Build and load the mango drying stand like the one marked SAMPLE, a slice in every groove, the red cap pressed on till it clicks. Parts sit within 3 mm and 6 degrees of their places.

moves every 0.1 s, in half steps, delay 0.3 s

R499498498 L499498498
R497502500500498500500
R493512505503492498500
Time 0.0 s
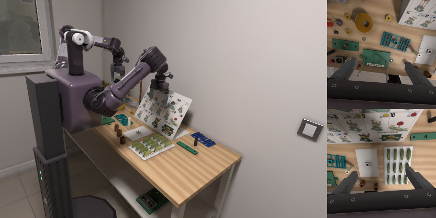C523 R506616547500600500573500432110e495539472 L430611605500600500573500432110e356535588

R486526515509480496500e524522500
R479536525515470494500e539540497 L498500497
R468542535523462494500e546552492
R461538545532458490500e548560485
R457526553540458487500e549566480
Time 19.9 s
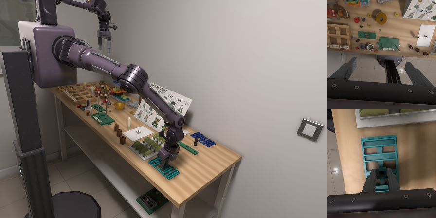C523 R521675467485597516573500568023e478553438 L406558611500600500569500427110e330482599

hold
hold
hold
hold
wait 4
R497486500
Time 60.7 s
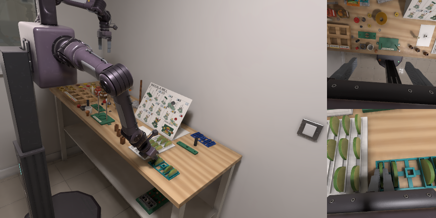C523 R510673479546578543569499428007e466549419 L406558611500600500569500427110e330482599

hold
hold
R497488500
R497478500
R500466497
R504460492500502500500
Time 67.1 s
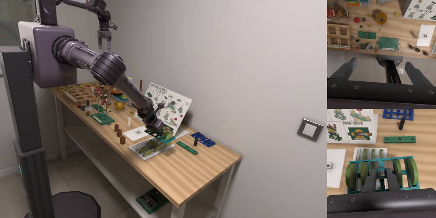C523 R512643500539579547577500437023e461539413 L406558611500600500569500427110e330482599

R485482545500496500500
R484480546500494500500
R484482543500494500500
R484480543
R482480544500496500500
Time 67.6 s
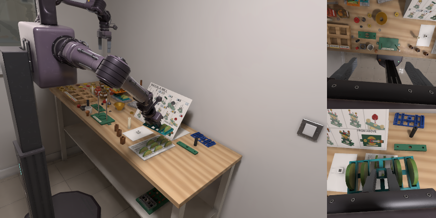C523 R509639513536579549580500441023e464542416 L406558611500600500569500427110e330482599

R482480544500494500500
R484482543500494500500
R485482545502496499500
R485482545502496499500
R483482542500494500500
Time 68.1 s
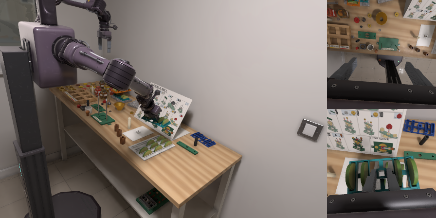C523 R505634526534579551584500445023e469546422 L406558611500600500569500427110e330482599

R487484536e520504532
R488486531500496500500e517504527
R491488521
R491494511
hold
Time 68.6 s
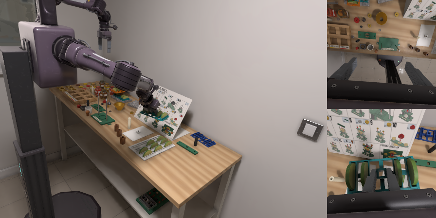C523 R502630536532579552585500448023e473548428 L406558611500600500569500427110e330482599

hold
hold
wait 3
R496500498
hold
R497498500
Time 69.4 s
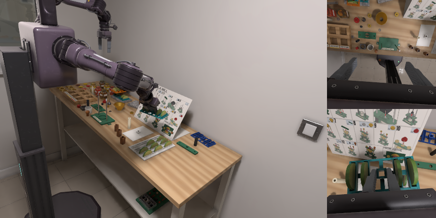C523 R502629539531579553586500449023e474549430 L406558611500600500569500427110e330482599

hold
B500501500
B501505499
B503513495
B505522491
B508531488
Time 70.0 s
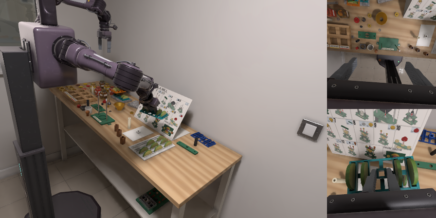C523 R502630539531579553586500449023e474549430 L406558611500600500569500427110e330482599

B510540486
B512547483
B513552481
B515556479
B516559477
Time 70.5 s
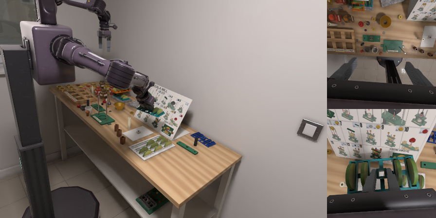C523 R495630547533579551584500445023e465549439 L403558623500600500566500425110e327483612

R498498497 B516562476
B516562476
B516562477
B516560478
B515557479
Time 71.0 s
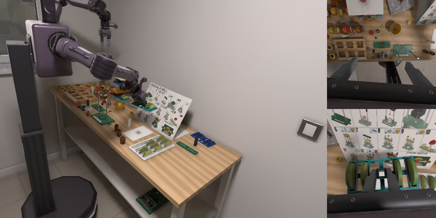C523 R483630565538579548579500438023e445549458 L398558648500600500559500419110e321482643

B513551480
B511545482
B510539485
B508531488
B506523491
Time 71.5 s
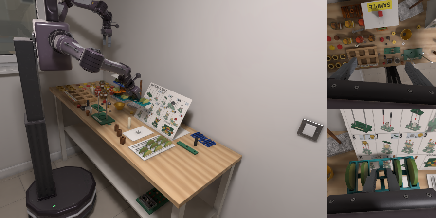C523 R472629585542579545573500432023e423549484 L395558676500600500552500414110e318482680

B503514495
hold
hold
hold
hold
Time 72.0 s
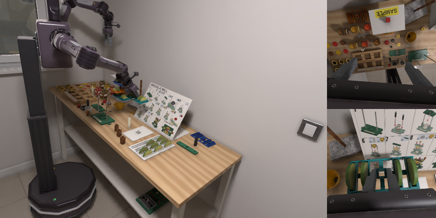C523 R469629592543579543571500429023e417549492 L394558685500600500549500413110e318482691

hold
hold
hold
hold
hold
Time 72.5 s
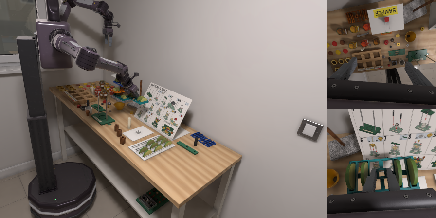C523 R470630590543579544571500430023e417549492 L395558683500600500549500413110e318482690

hold
R497492500
R498486501
R497478502
R495470506
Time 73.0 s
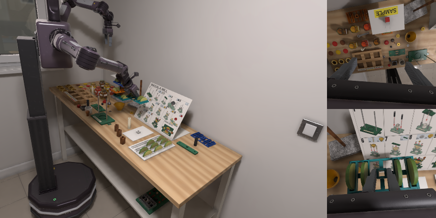C523 R469630591543579544571500430023e417549492 L394558684500600500549500413110e318482690

R496462515500498500500
R497456524
R496458530500496500500
R496462535
R497464537500496500500
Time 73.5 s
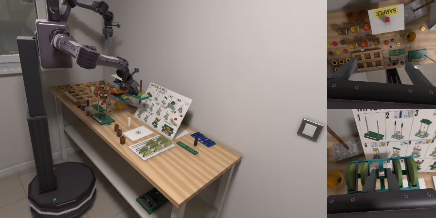C523 R469622593543579544572500430023e417548492 L394558684500600500549500413110e318482690

R497464537
R497464537500496500500
R497464537
R496464535499496498500
R497464537500496497500
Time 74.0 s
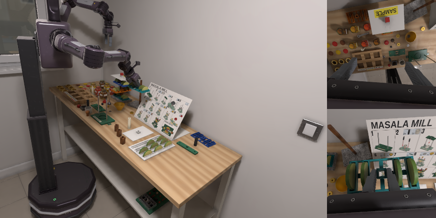C523 R469612603541579545574501433023e422548498 L395558684500600500549500413110e318482690

R496466540502496499500
R496468540500496500500
R496472540500494500500e522492538
R496476542500494500500e522492541
R495478545500496500500e522496545
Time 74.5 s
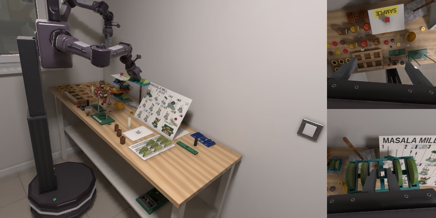C523 R469603613540579547576500435023e428548506 L394558684500600500549500413110e318482690

R495480548500496500500e522498548
R496484547502494499500e516496547
R496486547502494499500
R496490547500496500500
R495496548500496500500
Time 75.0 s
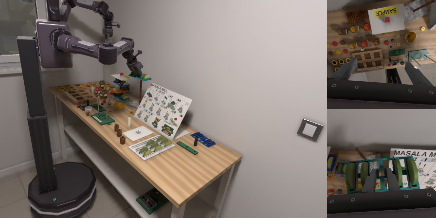C523 R469598625537579549579500439023e434546517 L394558684500600500549500413110e318482691

R496498550502494499500
R496500550502494499500
R496504547500494500500
R495506545
R495508545500496500500
